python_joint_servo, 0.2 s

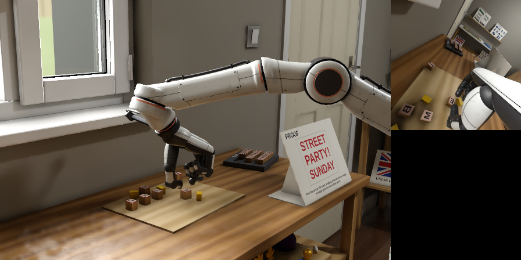R joints -17 54 50 -73 126 87, 715 75 791, 0 -1 -100, -40 -92 1, 12, tips 24 43 155, 24 91 157, 9 62 105, -14 57 94, -31 56 84. Torso joints 349. Base. Camera 179 1162 1218, 42 -88 -21, -90 -43 1
arm.servo_j([-0.294, 0.948, 0.868, -1.267, 2.192, 1.523])
arm.gripper.move(0.012)
arm.move_thumb(0.024, 0.043, 0.155)
arm.move_index(0.024, 0.091, 0.157)
arm.move_middle(0.009, 0.062, 0.105)
arm.move_ring(-0.014, 0.057, 0.094)
arm.move_little(-0.031, 0.056, 0.084)
torso.move(0.349)
base.move(0.000, 0.000, 0.000)

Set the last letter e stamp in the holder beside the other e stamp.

arm.servo_j([-0.291, 0.962, 0.854, -1.269, 2.205, 1.527])
arm.move_index(0.024, 0.090, 0.157)
arm.move_ring(-0.014, 0.057, 0.093)
arm.move_little(-0.030, 0.056, 0.084)
